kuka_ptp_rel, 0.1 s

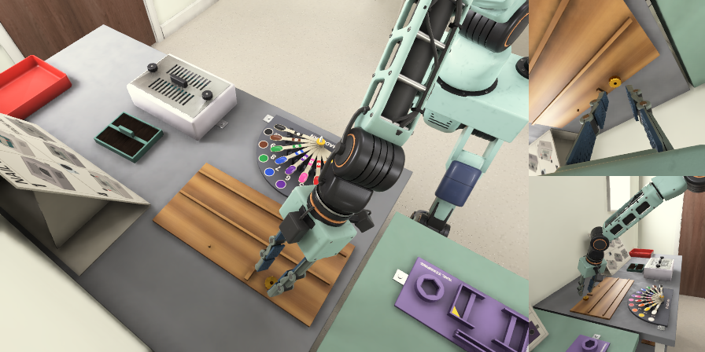R joints 16 39 17 91 -45 32 -121, 690 -98 63, 43 -23 -87, 47 88 0, 38. Torso joints 260. Base. Camera 860 30 667, -45 -35 -82, -59 81 -3

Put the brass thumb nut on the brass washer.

PTP_REL {A1 -0.33, A2 0.39, A3 -0.44, A4 0.16, A5 -0.45, A6 -0.57, A7 0.61}
